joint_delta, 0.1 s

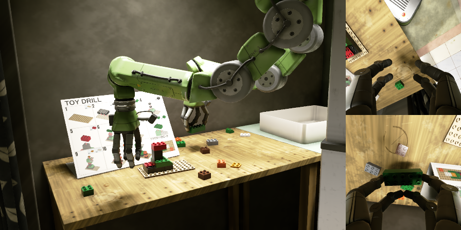R joints -2 -1 28 76 138 119 65, 525 -186 108, 12 -3 -99, 23 97 0, 73, tips 18 -45 147, 18 44 146, -18 8 141, -18 -7 140. L joints 17 -27 59 68 136 125 60, 420 298 121, 0 0 -100, -50 86 0, 48, tips 18 32 146, 18 -32 147, -18 -31 147, -18 31 146. Torso joints 838. Base. Camera -233 901 427, 61 -77 -20, -79 -62 -4

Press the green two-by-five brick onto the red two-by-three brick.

R428500505511473532592485t500518498i500473496m500502501r500498501 L500501500500501500500499t500500500i500500500m500501499r500500500 B500500500
